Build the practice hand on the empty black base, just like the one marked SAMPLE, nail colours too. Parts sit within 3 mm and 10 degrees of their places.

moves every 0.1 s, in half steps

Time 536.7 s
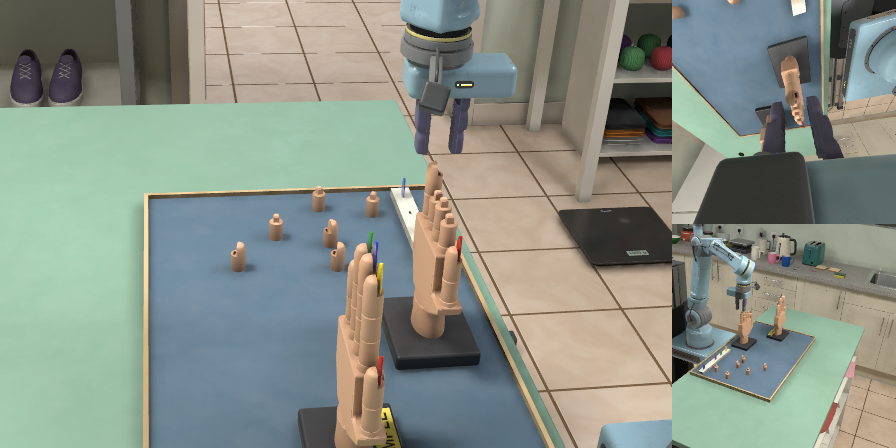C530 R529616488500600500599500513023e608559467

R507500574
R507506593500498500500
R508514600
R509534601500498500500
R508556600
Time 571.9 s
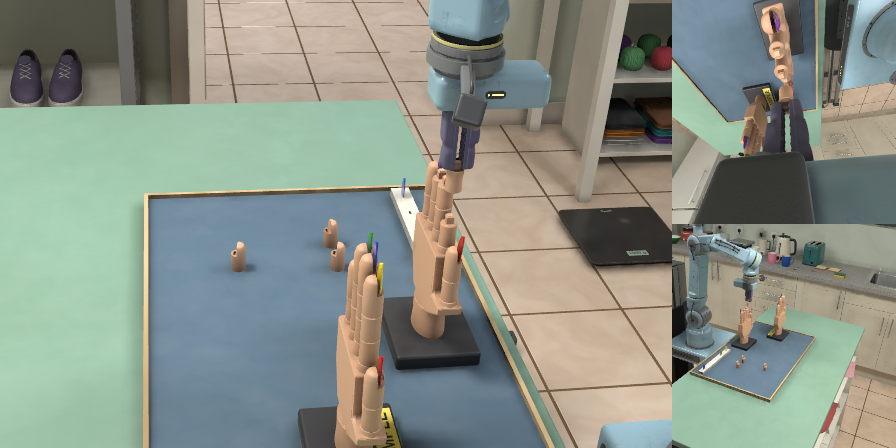C530 R534612469500600500599500517006e615558466

R500510500
R500506500
R500504500
hold
hold
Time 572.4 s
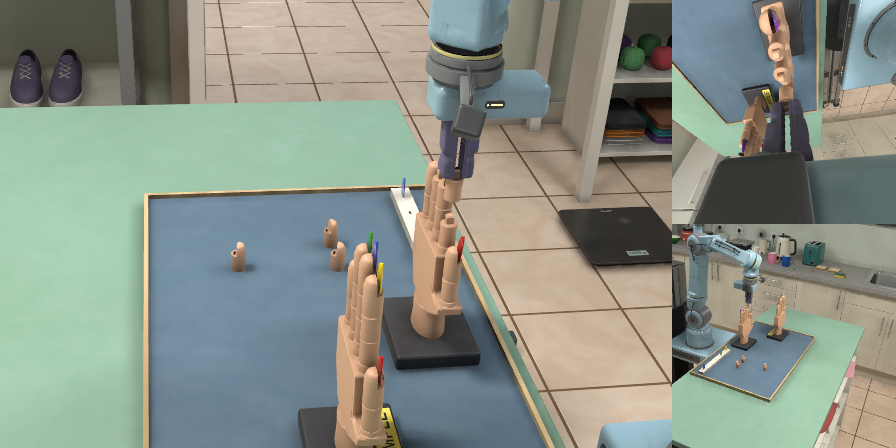C530 R534613469500600500599500517006e615558466

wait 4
R500508500
R498516501
R498520501
R501518502
R503514501
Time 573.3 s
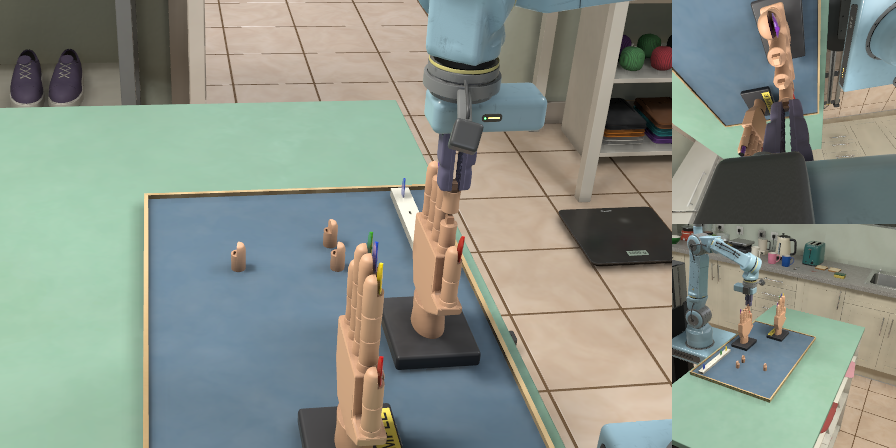C530 R534617469500600500599500517006e615558466

R500512500
R499512498
R498514501
R500508500
hold
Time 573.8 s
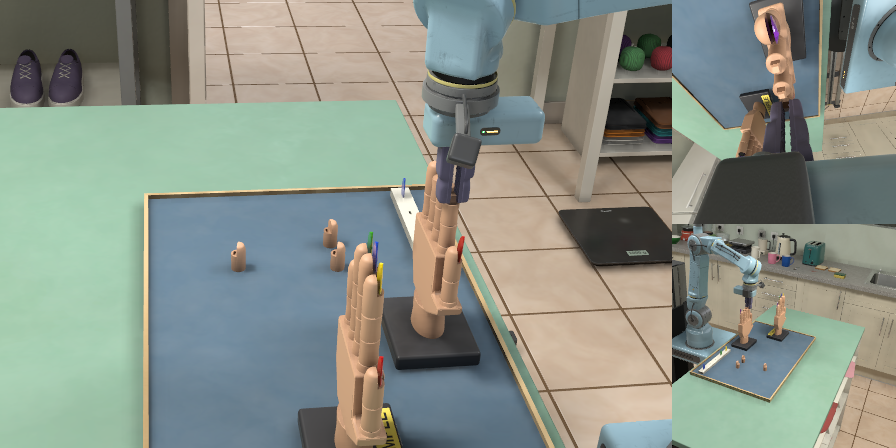C530 R534620469500600500599500517006e614558466

hold
hold
R500500500500500500510
R500500500500500500508
hold
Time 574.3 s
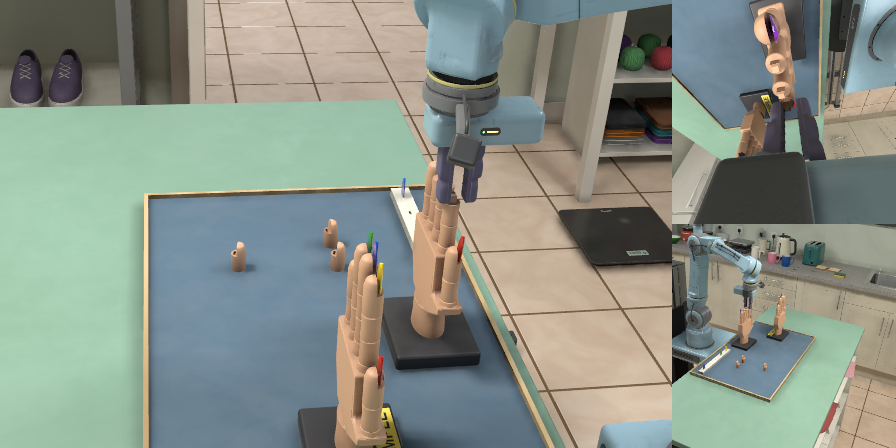C530 R534620469500600500599500517014e614558466

hold
hold
hold
hold
R497490499
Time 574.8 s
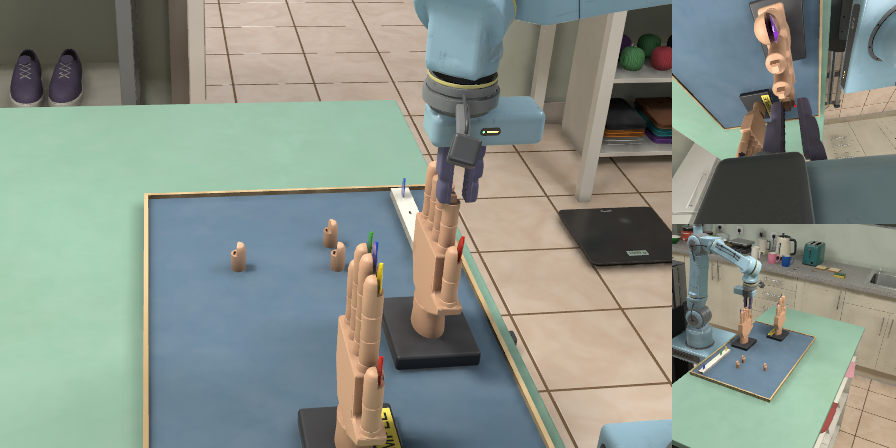C530 R534620469500600500599500517014e614558466

R496480500
R493468503500492500500
R487464510500482500500
R473474519500460500500
R461492526500440500500
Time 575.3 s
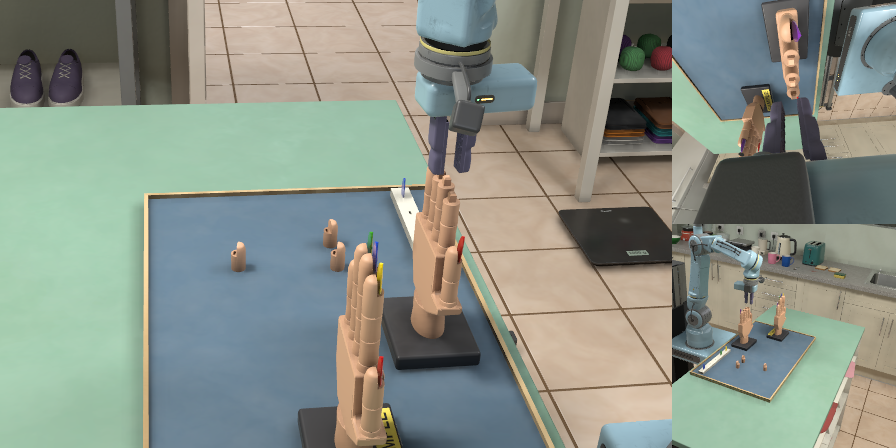C530 R530613471500600500595500531014e611558465

R454500534500426500500
R453500537500422500500
R451500538501420502511
R449502537499418503500
R449502539498416501500
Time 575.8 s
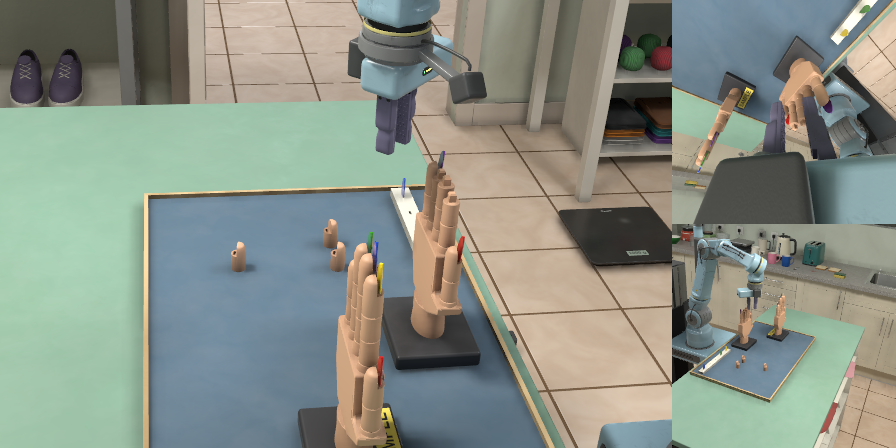C530 R518613481500600500551500586024e598561465

R448508539500414500500
R446514540501412502500
R445532543501406502500
R439556545501400502500
R438580546498398501500
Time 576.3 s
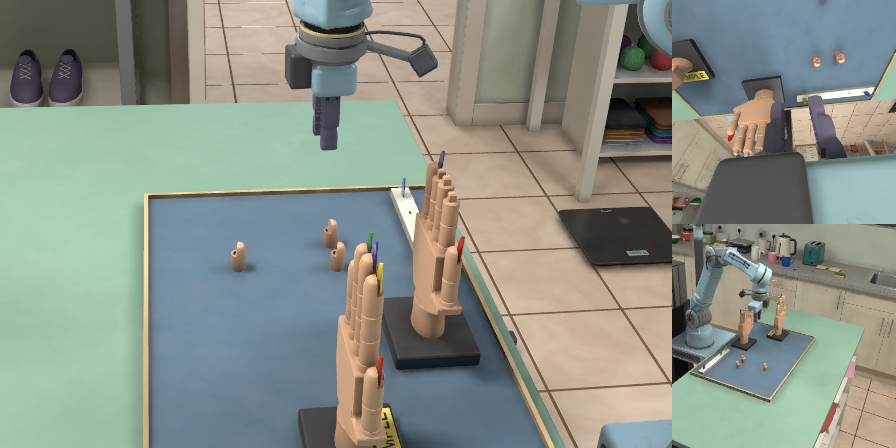C530 R502620493500600500467500595025e581567470

R438598548498398501500
R438608548501398502500
R439608545501402502500
R449592539499416503500
R460576532499434503500
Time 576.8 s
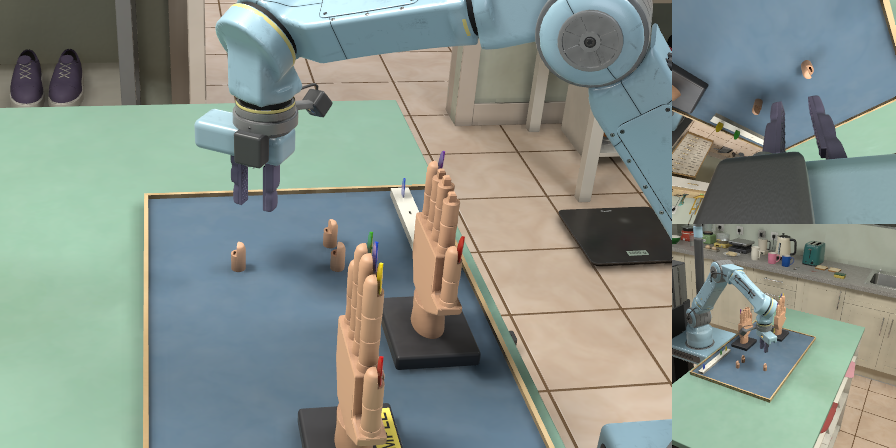C530 R487647505501600500406501534025e563579482

R475548518501458502500
R486528508501476502500
R495512502501488502500
R499504503
R498502501500500500500
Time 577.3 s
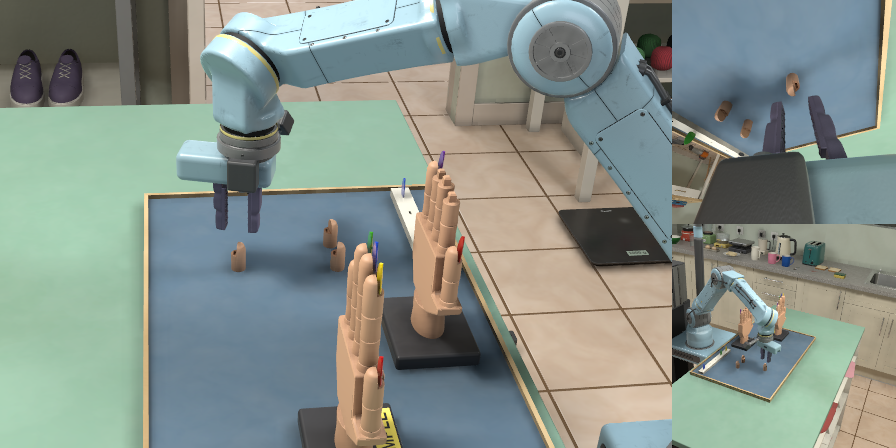C530 R483654508500600500401500512025e559583485

hold
hold
R499510503500496500500
R497520503500490500500
R498534501
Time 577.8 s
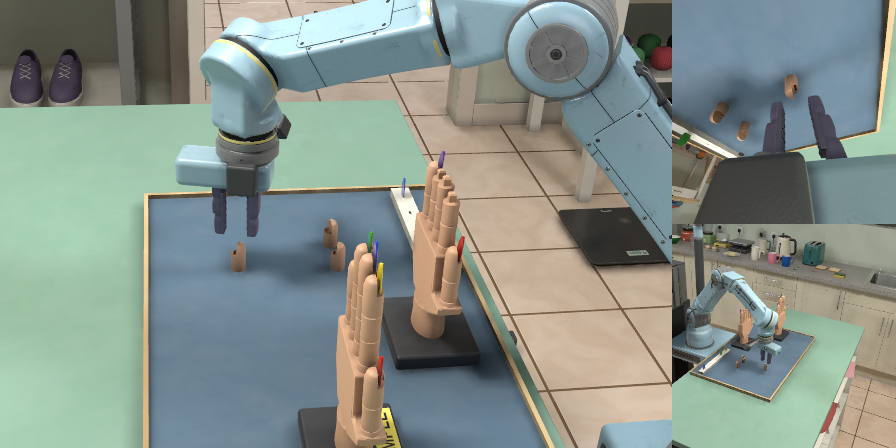C530 R483656508500600500400500509025e558584486

R500540500
R500538500
R500530500
R497518499
R496508500
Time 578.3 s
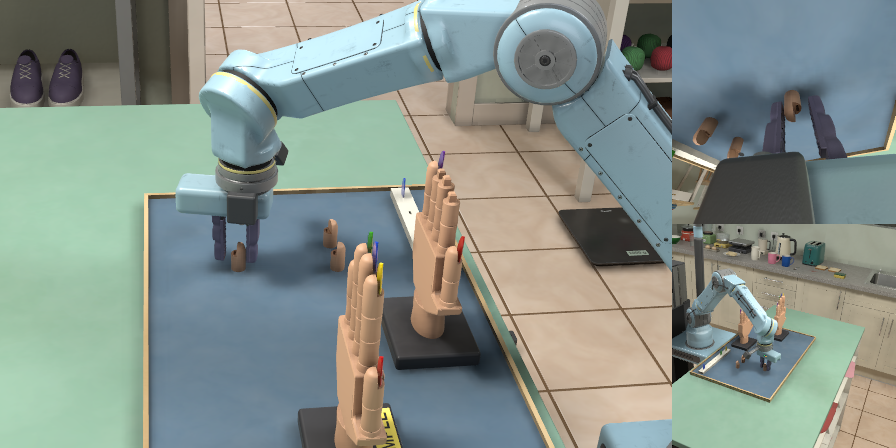C530 R482665508500600500400500508025e556586487

hold
hold
R500500500500500500475
hold
hold
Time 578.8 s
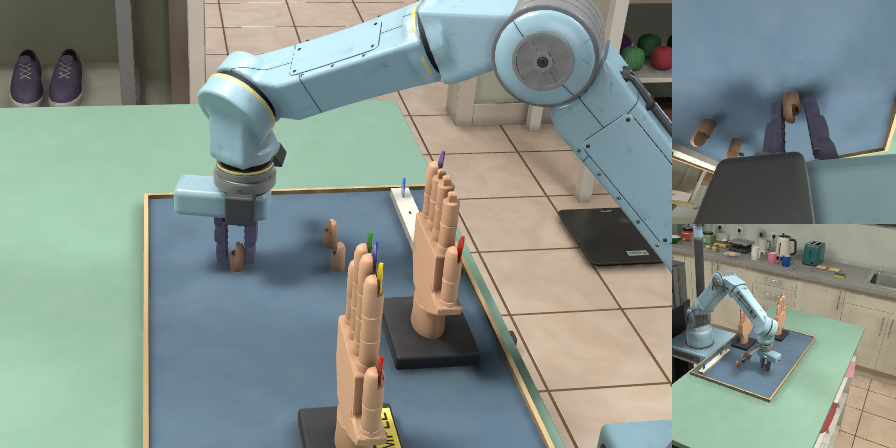C530 R482665508500600500400500508017e556586487

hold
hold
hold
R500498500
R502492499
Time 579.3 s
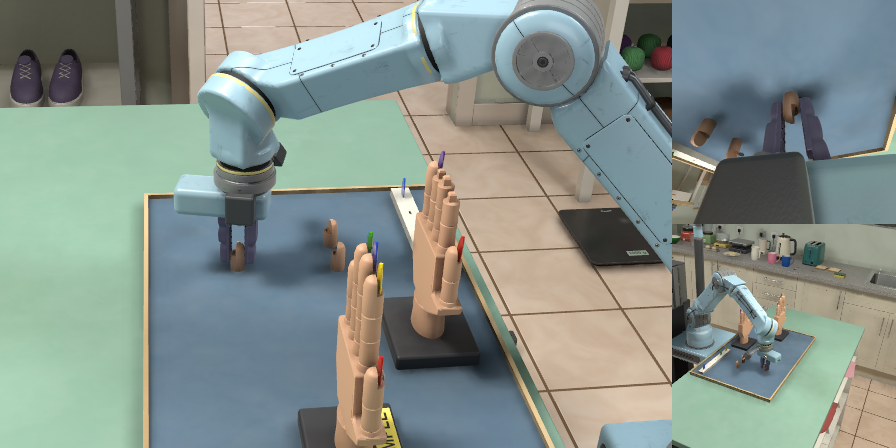C530 R482664508500600500400500508016e556586487

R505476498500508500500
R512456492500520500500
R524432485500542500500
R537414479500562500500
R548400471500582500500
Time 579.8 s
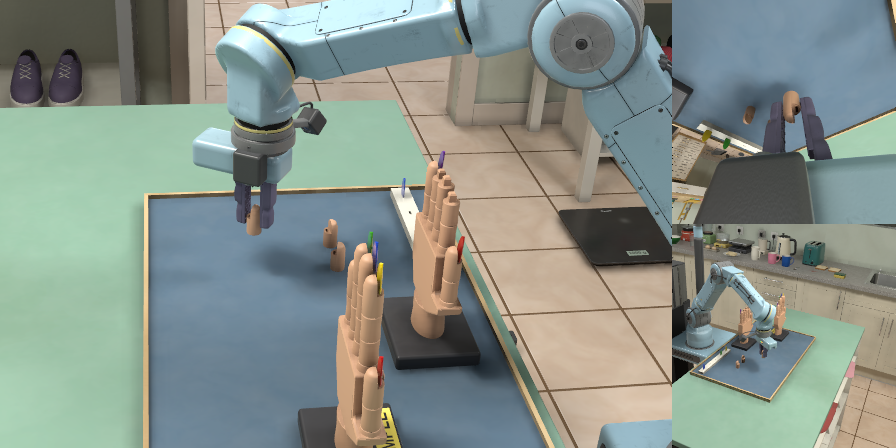C530 R488648505499600500410499543017e563579482

R556392468501596497500
R560388464501604497500
R560390464499604498500
R562398463499604498500
R560410464499604498500
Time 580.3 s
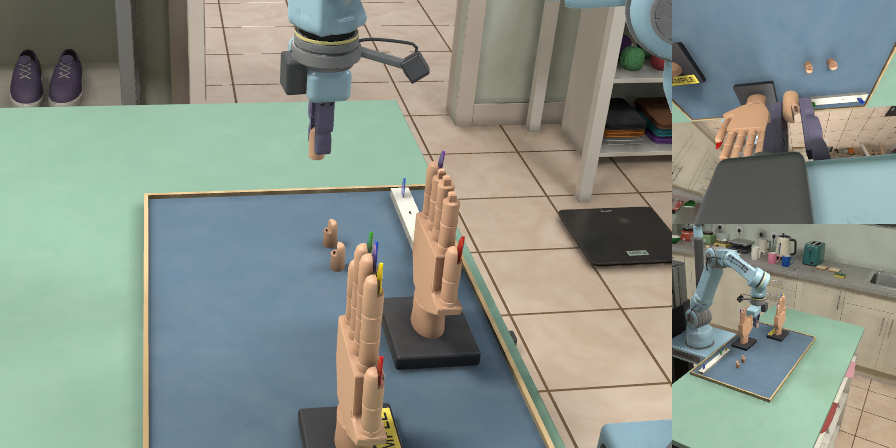C530 R504619495499600500484500599016e581567471

R557432465499600498500
R556452468499598498500
R554474469501594497500
R550488470501588497500
R548496471499586498500
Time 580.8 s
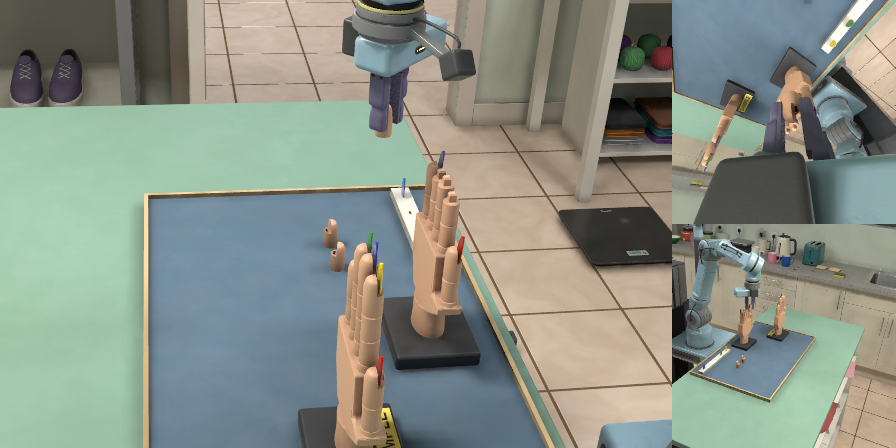C530 R519610486500600500566500575016e596561466

R551498472499586498500
R549500473499580498500
R538500478500566500500
R527500483500550500500
R517502490499534498500
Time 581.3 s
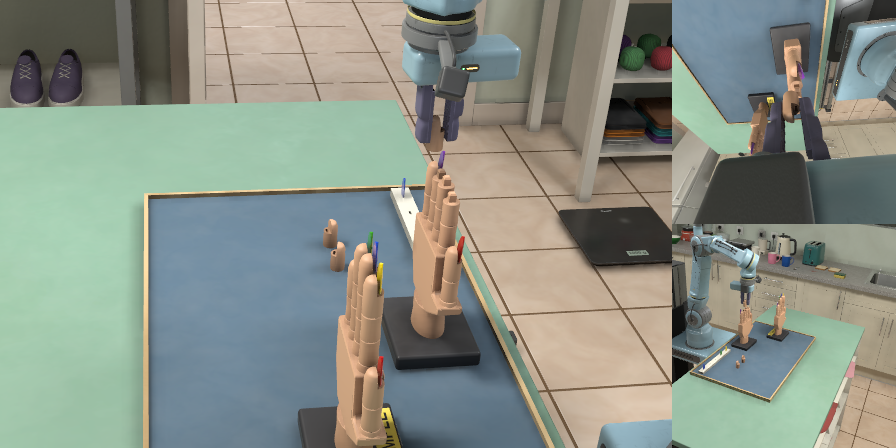C530 R529610480500600500597500524016e609559466

R512504492501522497500
R507504497500512500500
R503504497500506500500
hold
hold
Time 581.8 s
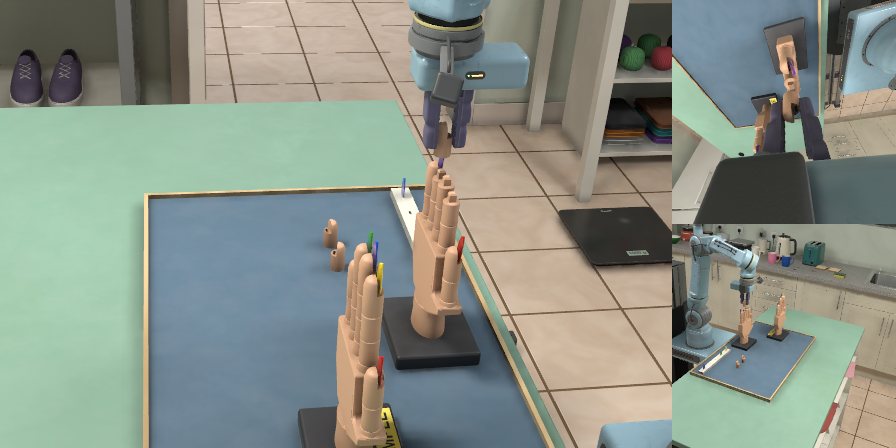C530 R530611480500600500599500515016e611559466

hold
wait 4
R502506499500504500500
R502514499
R502516499500502500500
R500514500
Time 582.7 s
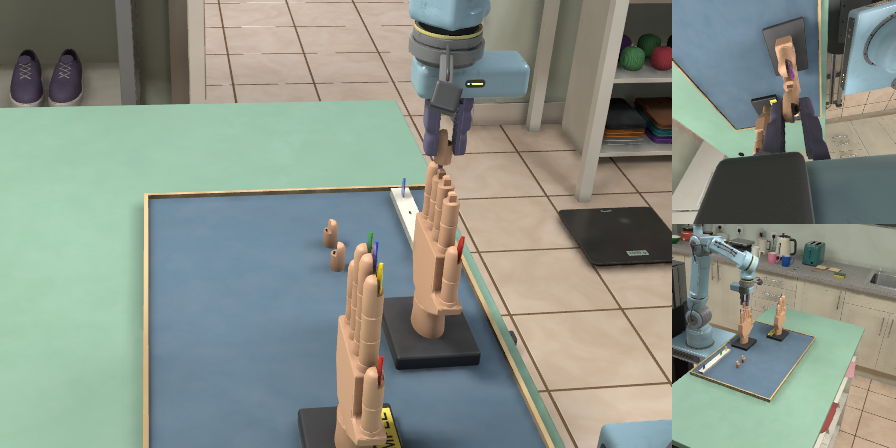C530 R531613479500600500599500513016e611559466

R500512500
R500512500
R499514498
R497514499
R498510501
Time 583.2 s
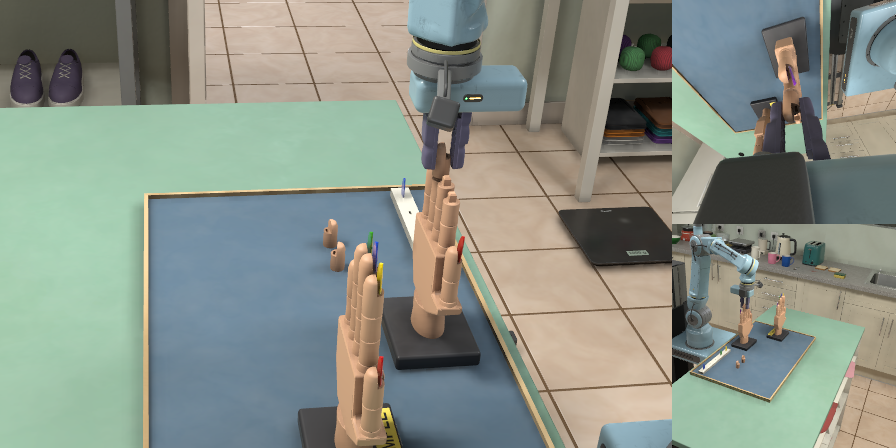C530 R530617479500600500599500513016e610559466

hold
hold
hold
R500500500500500500510
R500500500500500500508
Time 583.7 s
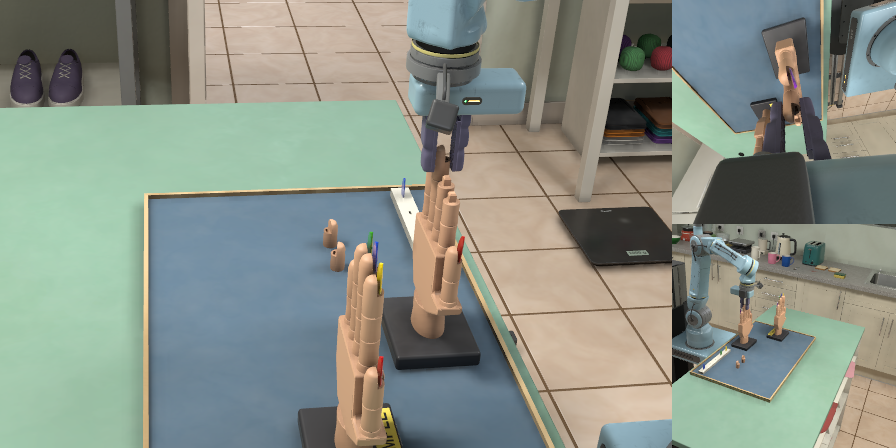C530 R531617479500600500599500513019e610559466

hold
hold
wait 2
R499490498
R497476499
R496460502500496500500
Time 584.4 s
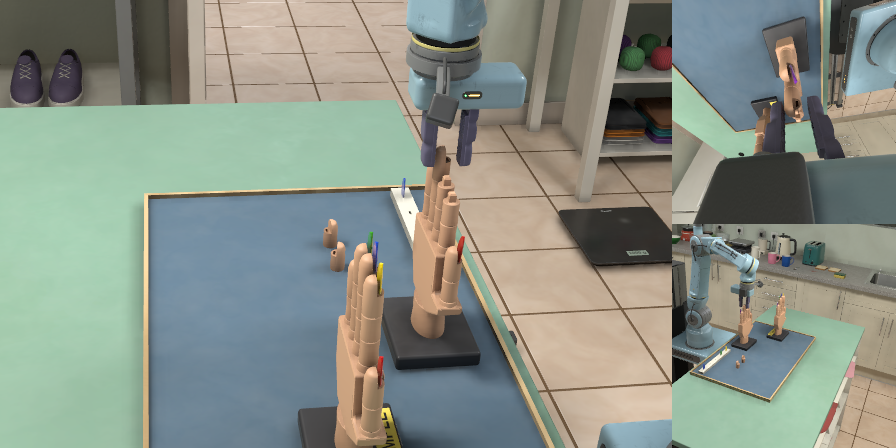C530 R530615479500600500599500513024e610559466

R495454504500488500500
R493466510500470500500
R489484518500450500500
R484496527500432500500
R483500530501422502500
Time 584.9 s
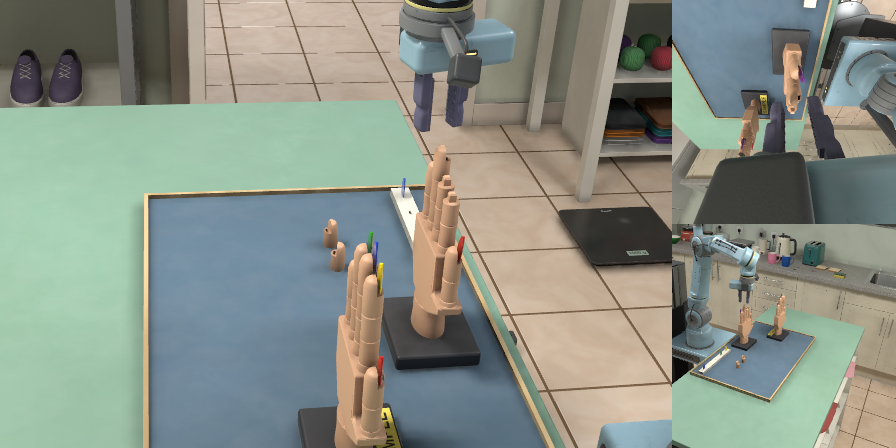C530 R528608482500600500591500541024e607559466

R481500531499414503500
R481500531500412500500
R481504531500412500500
R481512531500410500500
R480522533501408502500
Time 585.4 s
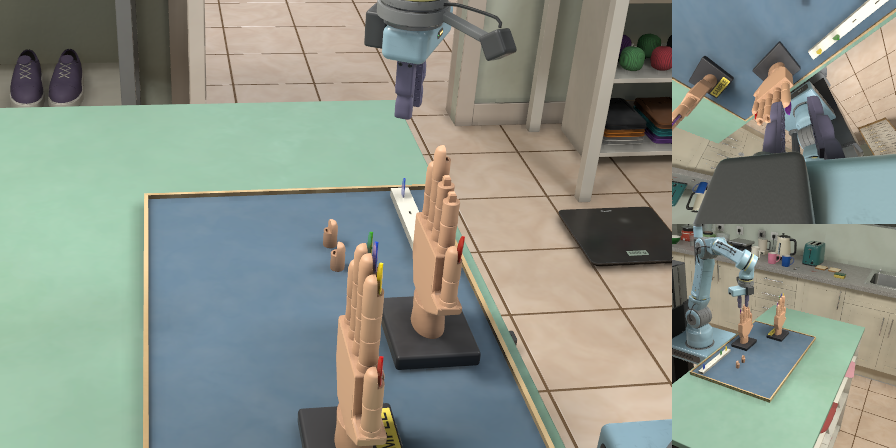C530 R523609492500600500526500597024e600560467

R479544536501404502500
R480568538500400500500
R476592539500394500500
R476606539500394500500
R478614539501394502500
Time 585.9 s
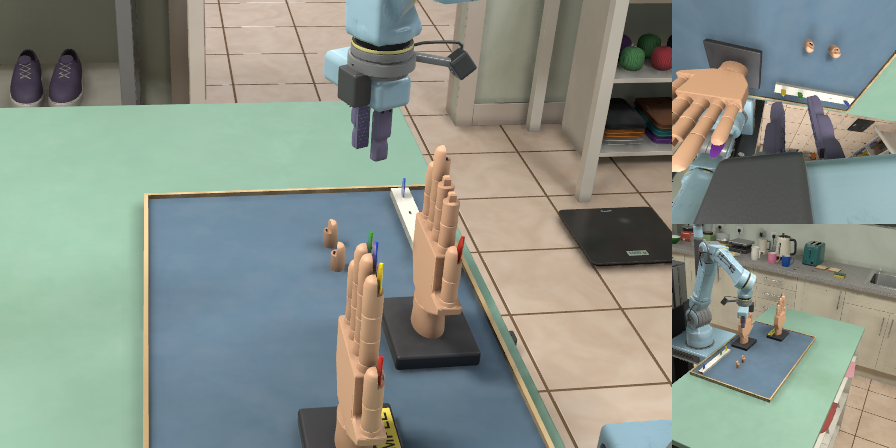C530 R517628502501600500437500578024e591563471

R478616539499396503500
R480600533499410503500
R484578527501430502500
R490554518501452502500
R495530509500472500500
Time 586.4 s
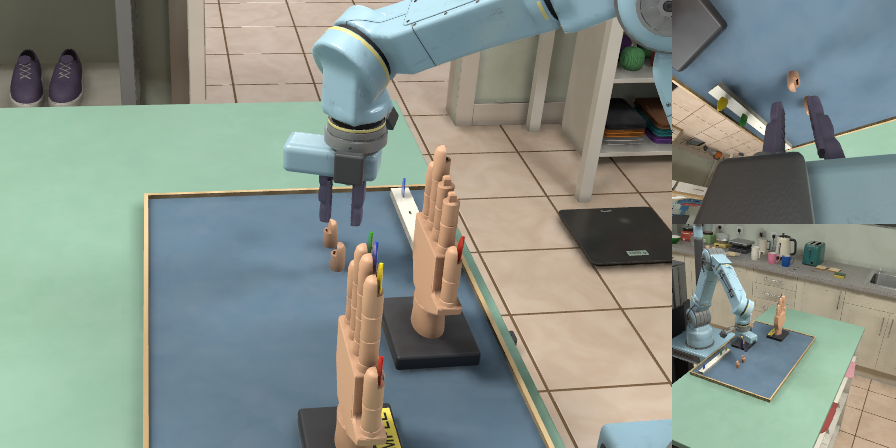C530 R512652510500600500401500515024e580568478

R497514503500486500500
R498506501
hold
hold
hold
R500508500500504500500
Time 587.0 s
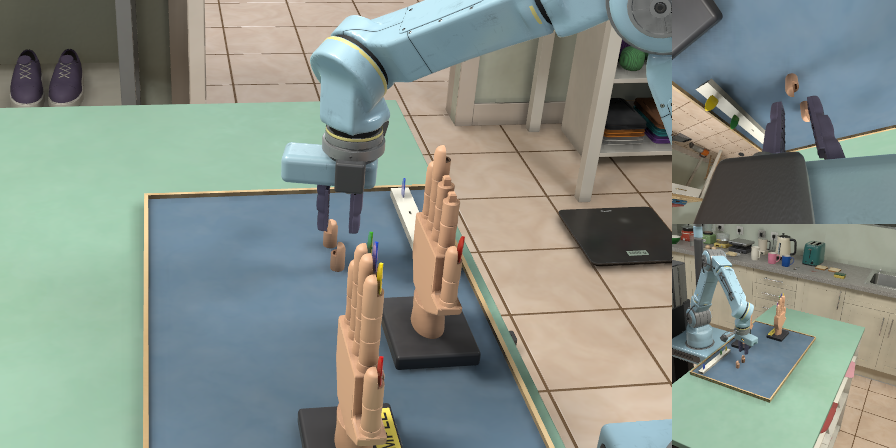C530 R512654510500600500400500509024e579569479

R501520502500506500500
R499534503500506500500
R500540500
R499538498500500500500
R500528500
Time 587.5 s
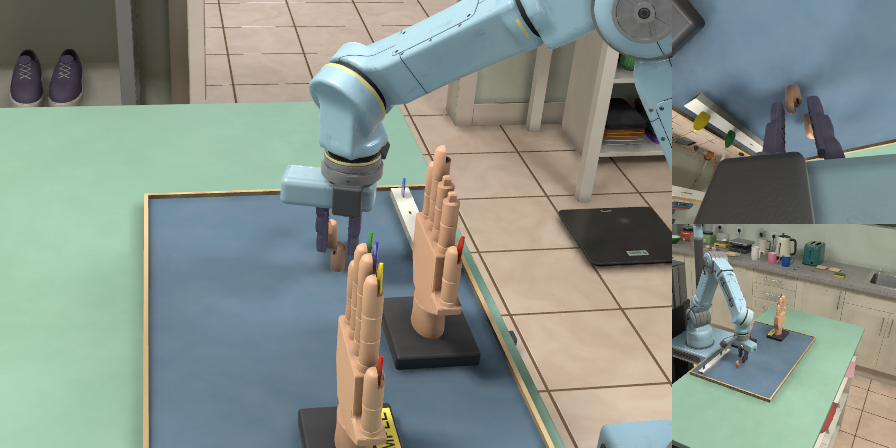C530 R512662510500600500401500513024e576571480

R498518501
R498510501
hold
R498500501
R498498501500500500476
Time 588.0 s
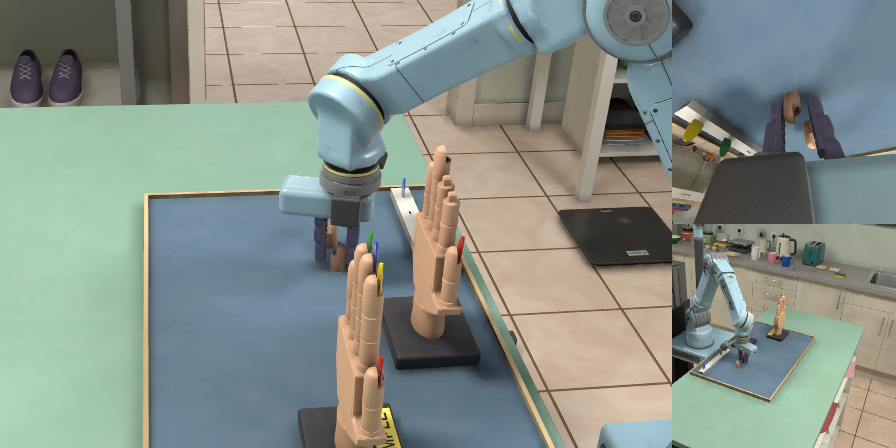C530 R512665510500600500401500512024e575571480

hold
hold
hold
hold
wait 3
R500498500
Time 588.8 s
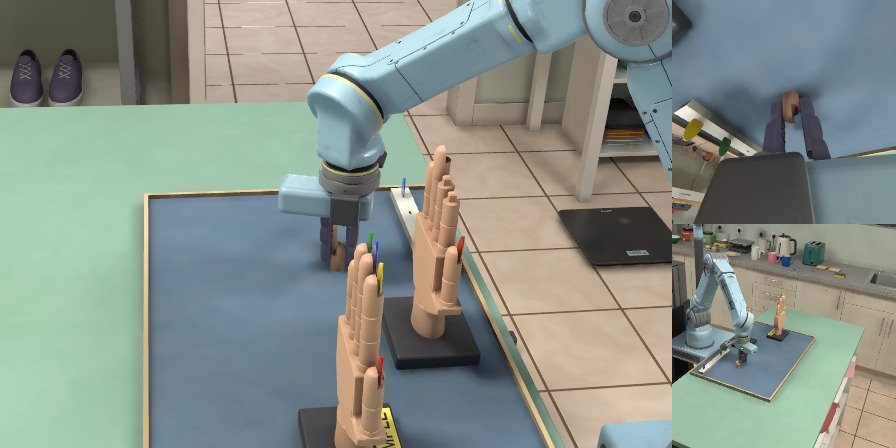C530 R512665510500600500401500512016e575571480

R501490497500502500500
R502474495500510500500
R507456490500522500500
R511432482500544500500
R517410470500566500500
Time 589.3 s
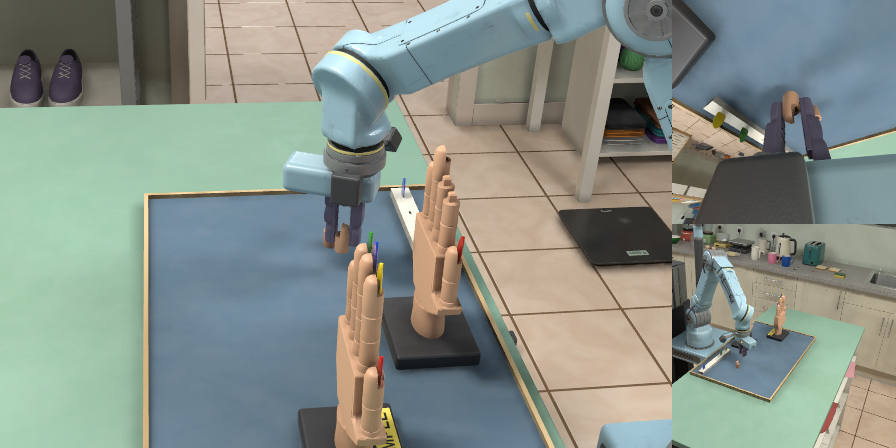C530 R513655508500600500405500531016e580568477

R520398462502582499500
R522394457501594497500
R526392455499600498500
R526392455499602498500
R526394455499602498500
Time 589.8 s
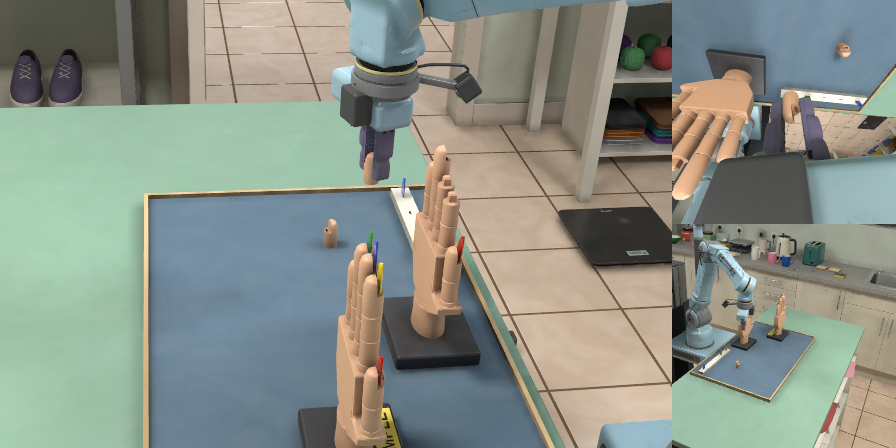C530 R519627497500600500461500592016e594562469

R525400453499602498500
R526416455499600498500
R524436456499596498500
R523456459499596498500
R522476461501590497500
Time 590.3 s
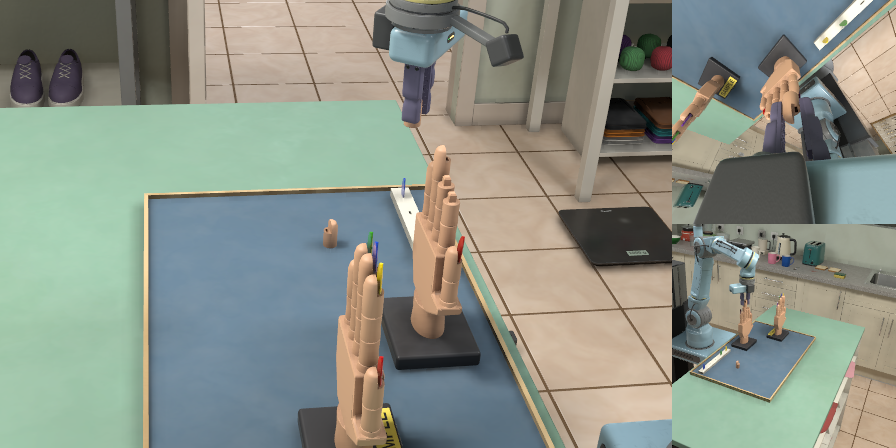C530 R526606485500600500551500586016e605559466

R518490463501584497500
R520496462500586500500
R521498464500582500500
R517508470500568500500
R510518478500550500500
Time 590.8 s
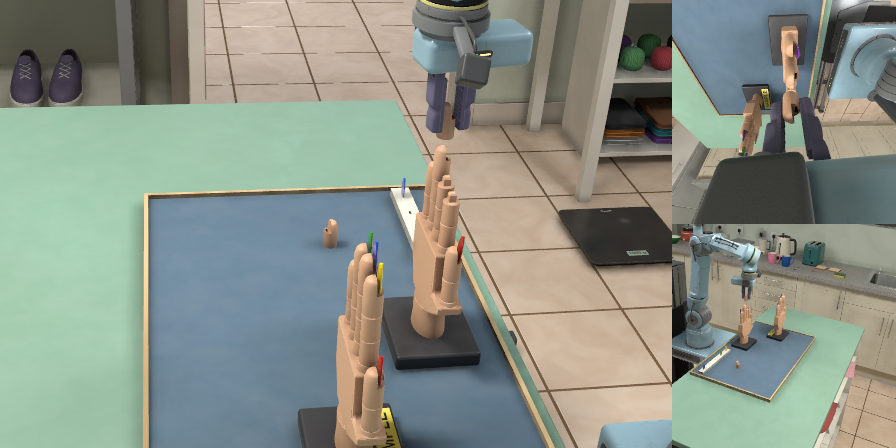C530 R531606476500600500596500529016e612558466

R506520489500528500500
R503516497500512500500
R502512499499504498500
R500508500500502500500
R500506500
